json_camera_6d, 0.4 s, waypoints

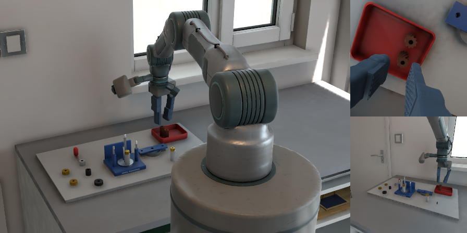R -58 13 2069, -2 91 42, -80 24 -54, 25. Base. Camera 977, 1 -90 -43
{"arm": {"position": [-0.058, 0.013, 2.069], "rotation": [0.594, 0.351, -0.724, -0.804, 0.240, -0.544], "gripper": 0.025}, "base": [0.000, 0.000, 0.000]}

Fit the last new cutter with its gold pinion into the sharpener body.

{"arm": {"position": [-0.024, 0.074, 1.928], "rotation": [0.594, 0.349, -0.725, -0.804, 0.239, -0.544], "gripper": 0.025}, "base": [0.000, 0.000, 0.000]}
